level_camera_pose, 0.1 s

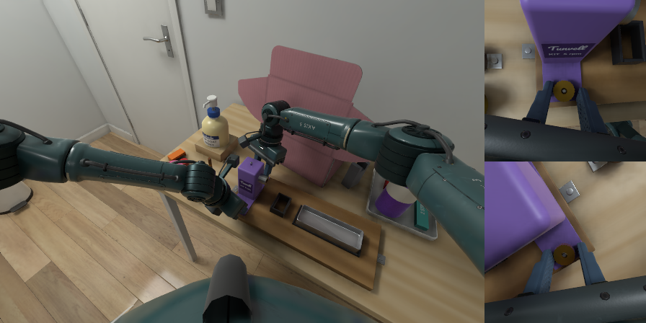R 58 494 451, -15 98 -13, -63 1 78, 34. L -12 494 331, 35 87 33, 70 0 -72, 34. Base. Head -3 44. Camera 535, 0 70 72, 100 0 0
R515623363485598487437501578034 L497623333535587533570500428034 B500500500 E500500

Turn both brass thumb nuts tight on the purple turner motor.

R515623363491598483413501550034 L497623333521587544591500458042
